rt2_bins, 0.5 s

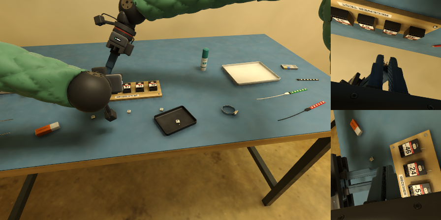R 688 34 104, -30 54 -79, 90 -11 -42, 4. L 669 35 87, 90 -11 -42, 12 99 0, 10. Camera 143 -21 405, 71 -18 -67, -25 -97 0

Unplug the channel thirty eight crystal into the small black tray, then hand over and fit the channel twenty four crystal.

0 128 128 128 128 128 128 254 128 128 128 128 128 128 174
